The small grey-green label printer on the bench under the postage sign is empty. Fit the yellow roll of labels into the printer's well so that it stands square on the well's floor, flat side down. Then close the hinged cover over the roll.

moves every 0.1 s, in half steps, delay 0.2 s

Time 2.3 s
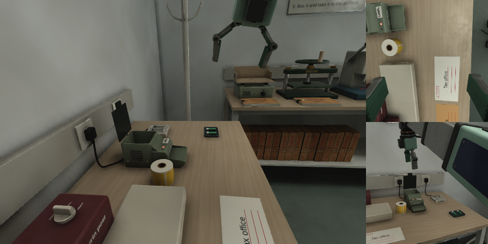C522 R534509363487597520597517481096e565462350

R444568503483584513500
R446568506483584513500
R444570503485584511500
R440574505486584507500
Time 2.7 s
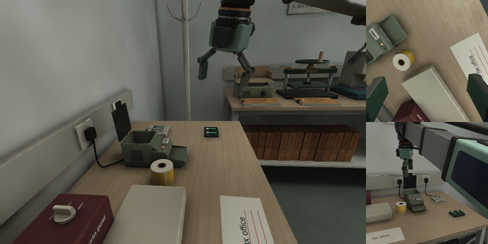C522 R525521363490598517574519435096e555471353

R436580505488586505500
R432584507488586501500
R432586507488586501500
R432586507488586501500
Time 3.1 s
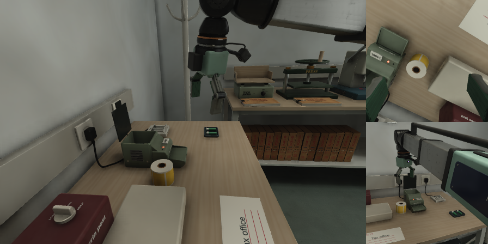C522 R514534364492599513532515406096e544482355

R432586507488586501500
R434586505488586501500
R436588505488584501500
R442588503490582502500
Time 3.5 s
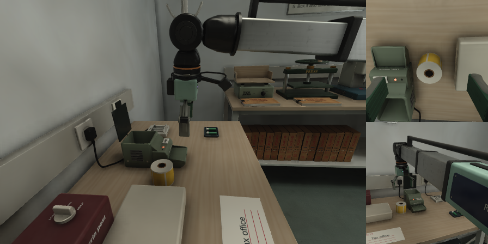C522 R503549365497600509482508402096e529494358

R448584504490576500500
R460570502492562500500
R472552503494546500500
R486530501496528502500
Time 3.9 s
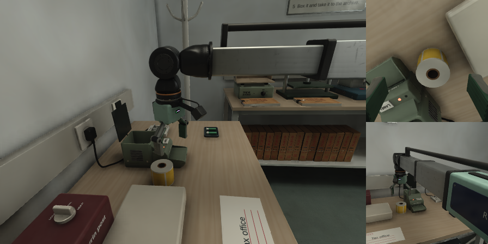C522 R492564366500600503437502422096e517507362

hold
hold
hold
hold
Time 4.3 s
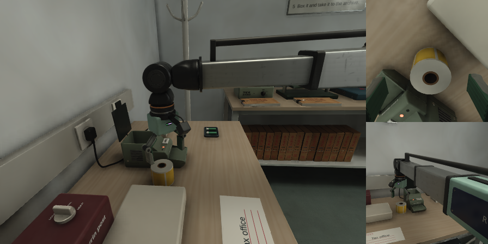C522 R488571366500600500422500437096e513513364

R492512508
R483528513
R477546521
R475554521
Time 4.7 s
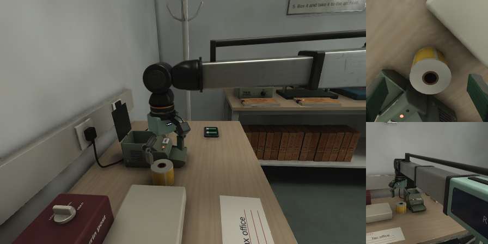C522 R488572367500600500422500437096e513514364

R481552517
R488544509
R496528504
hold
